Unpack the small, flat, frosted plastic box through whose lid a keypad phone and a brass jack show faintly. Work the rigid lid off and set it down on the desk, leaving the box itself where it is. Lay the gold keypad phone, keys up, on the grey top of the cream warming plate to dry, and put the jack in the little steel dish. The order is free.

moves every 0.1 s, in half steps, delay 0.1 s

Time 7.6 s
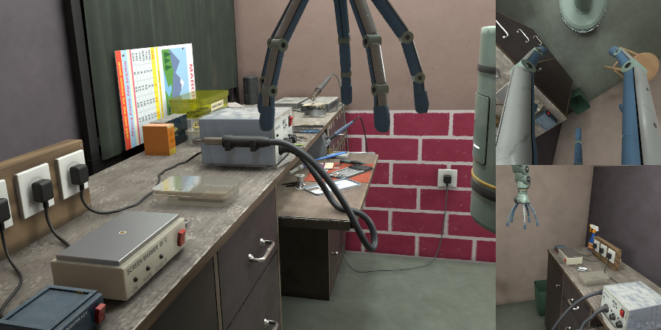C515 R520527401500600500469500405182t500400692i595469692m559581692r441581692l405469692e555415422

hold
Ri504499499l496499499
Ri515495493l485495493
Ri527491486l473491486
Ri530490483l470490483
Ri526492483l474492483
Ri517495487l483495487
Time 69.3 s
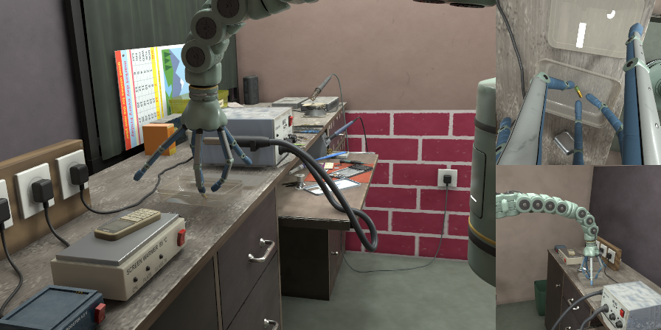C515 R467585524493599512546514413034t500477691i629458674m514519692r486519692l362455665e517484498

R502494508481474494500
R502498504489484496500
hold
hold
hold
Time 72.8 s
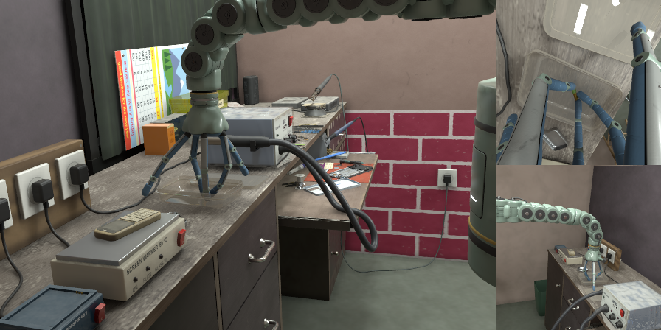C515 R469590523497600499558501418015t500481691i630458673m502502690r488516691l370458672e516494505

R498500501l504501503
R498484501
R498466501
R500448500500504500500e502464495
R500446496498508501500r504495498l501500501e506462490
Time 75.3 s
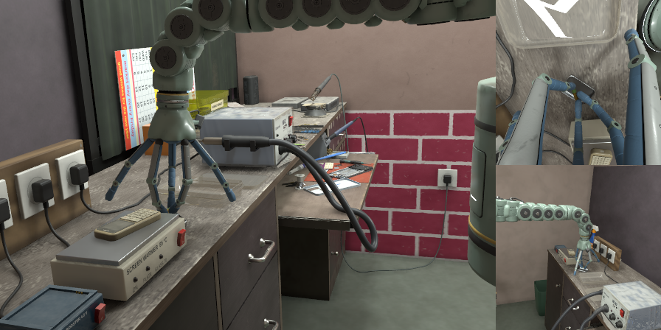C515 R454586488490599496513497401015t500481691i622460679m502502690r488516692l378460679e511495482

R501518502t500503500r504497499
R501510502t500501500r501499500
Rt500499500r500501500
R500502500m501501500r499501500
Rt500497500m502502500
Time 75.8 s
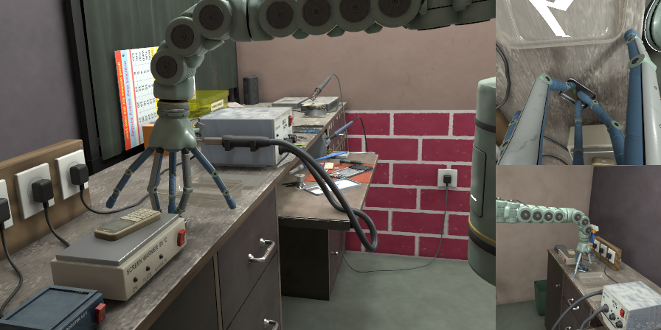C515 R454590488490599496513497401016t500480692i622460679m502502690r488517692l378460679e511498482

Rt500496500m502503500r499502499
Rt500493500i503499498m505506500r497504499l497499498
Rt500493500i509497493m508511501l491497493
Rt500494500i512496490m509512501l488496491
Ri511496491l489496491
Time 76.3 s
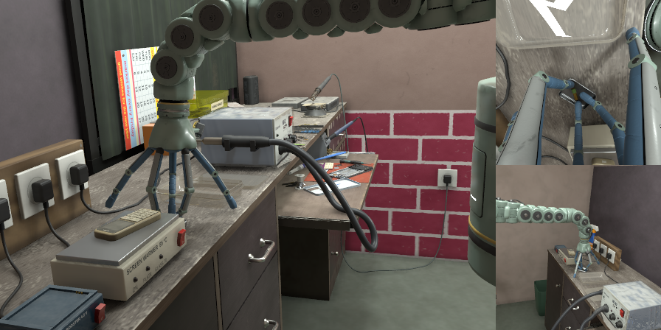C515 R454590488490599496513497401025t500476691i624460678m505507690r486519691l377460678e511498482

Rt500499501i508497493m504505501r500500501l491497493
Rt500502501r501498501
Rt500503501
Rt500502500m500500499r501499500
Rt500504499i495502505m499498499r502497499l504501504
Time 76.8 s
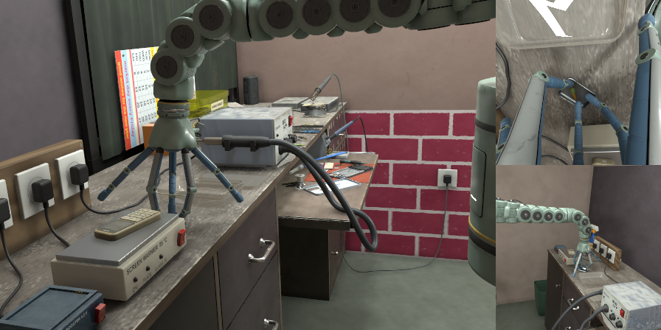C515 R454590488490599496513497401034t500475692i638455666m512517691r486519692l361455665e511498482

R500498500t500504498i491503508l507502506
R500482500t500501500i501500499m501502501r500500501l500500499
R500462500t500496501m504505501r497504501
R504438500t500490501m507510501r494509500
R510420502t500486500m509512500r491512499
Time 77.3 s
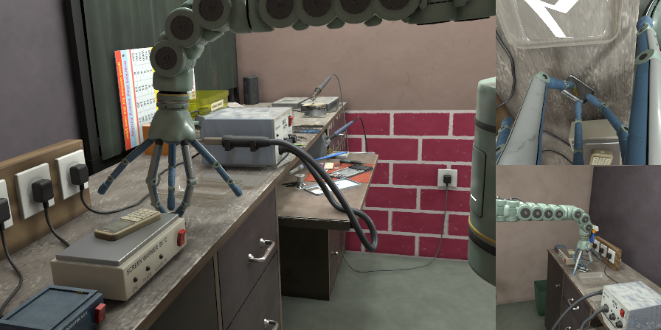C515 R454584488490599496513497401036t500476691i637456667m514519691r486520692l363456666e511494482

R521406501t500483500m510514500r490514500
R532410497t500485500m509512500r491512500
R538416495
R538426496
R530444498
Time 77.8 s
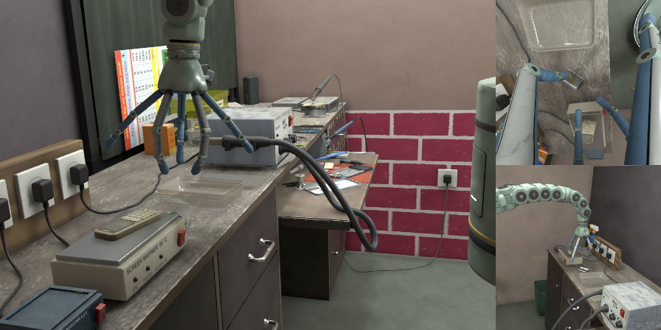C515 R461561488489599496513497401078t500454691i638455666m527537691r473537691l362455665e517468482

R518464500
R508486498
R502494499
hold
hold
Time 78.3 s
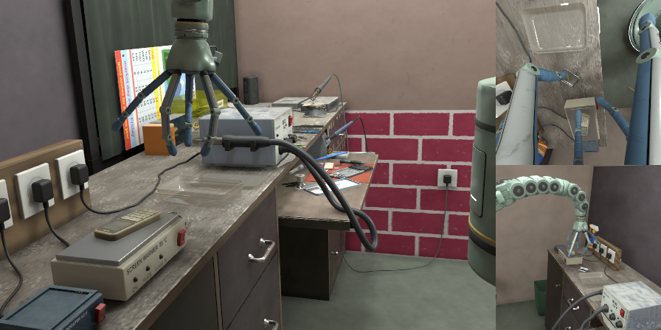C515 R465555487490599496513497401079t500454691i638455666m527537691r473537691l362455665e521459482

hold
hold
hold
hold
hold
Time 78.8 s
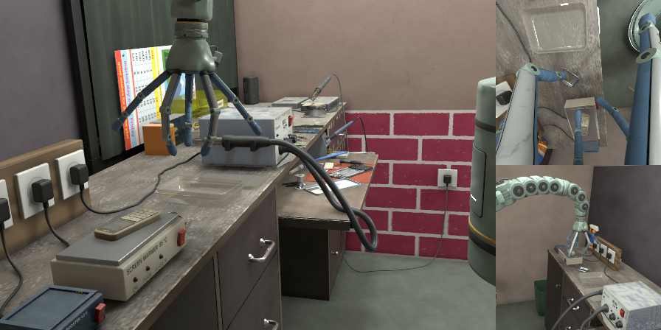C515 R465555487490599496513497401079t500454691i638455666m527537691r473537691l362455665e521459482

hold
hold
hold
hold
hold
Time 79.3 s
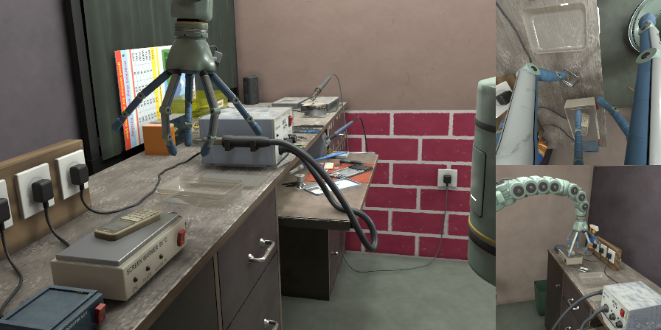C515 R465555487490599496513497401079t500454691i638455666m527537691r473537691l362455665e521459482

done
